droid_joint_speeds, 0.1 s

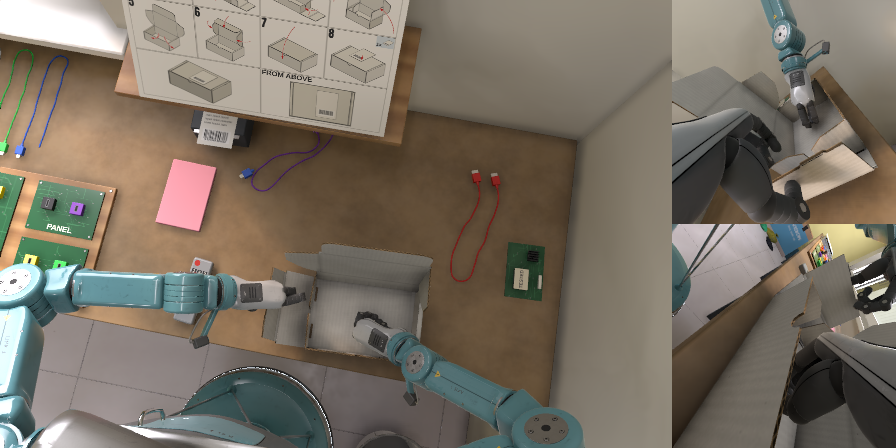R joints -63 113 18 123 -37 -10 71, 377 -274 16, 37 -7 -93, 19 98 0, 0, tips 11 39 122, 22 45 121, 4 49 125. L joints 65 25 -82 114 48 -45 13, 387 -83 105, 6 -26 -96, -24 94 -26, 27, tips 17 -18 106, 16 -76 107, 6 -44 74. Torso joints 254. Base. Camera 292 -204 1286, 22 3 -98, 14 -99 0

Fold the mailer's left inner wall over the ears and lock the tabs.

[0.01, -0.01, -0.01, 0.00, 0.00, 0.01, 0.00, 1.00, 0.000, 0.000, 0.000, 0.000, 0.000, 0.000, 0.000, 0.000, 0.000, 0.27, -0.75, -0.01, -0.45, 0.01, -0.47, 0.23, 0.72, 0.000, 0.000, 0.000, 0.000, 0.000, 0.000, 0.000, 0.000, 0.000, -0.002, 0.000, 0.000, 0.00]
